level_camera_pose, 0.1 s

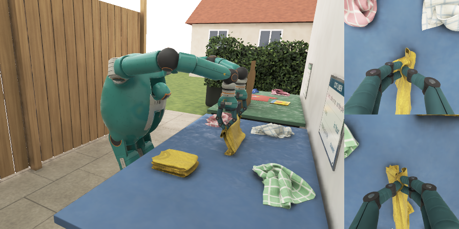R 269 331 1063, 1 100 0, -89 1 45, 0, tips 0 -9 146, 12 5 146, -12 4 146. L 394 332 1313, 3 100 1, 89 -2 -46, 0, tips 0 8 145, 12 -6 147, -12 -5 146. Base. Camera 1290, 1 26 97, 100 -4 0
R567583516501600500411501545000t500500500i500500500m500500500 L598583578503600501589498454000t500500500i500500500m500500500 B500500500

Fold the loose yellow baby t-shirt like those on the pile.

R564587517501600500411501545000t500525486i500482490m500482491 L596587580503600501589498454000t500476486i500520489m500517491
